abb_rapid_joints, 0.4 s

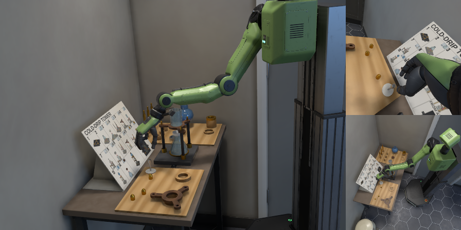R joints 32 -8 58 -54 -12, 652 -55 119, -1 0 -100, 97 24 -1, 28, tips 15 25 124, 24 68 125, 6 68 125, -10 40 67. Torso joints 800. Base. Camera 719 1469 780, -12 -94 -32, -99 15 -8
MoveAbsJ [31.9,-8.4,58.2,-54.3,-11.9], vmax, fine, tool0;
g_MoveTo 27.8;
Set_thumb [14.7,25.5,124.4];
Set_index [23.5,68.2,125.3];
Set_middle [6.2,68.3,125.4];
Set_ring [-9.8,40.0,66.5];
Set_torso [799.7];
Set_base [0.0,0.0,0.0];

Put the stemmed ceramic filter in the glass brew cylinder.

MoveAbsJ [32.3,-8.5,56.5,-52.7,-12.0], vmax, fine, tool0;
Set_thumb [14.6,25.5,124.6];
Set_index [23.6,68.4,125.3];
Set_middle [6.1,68.3,125.6];
Set_ring [-9.8,40.0,66.6];
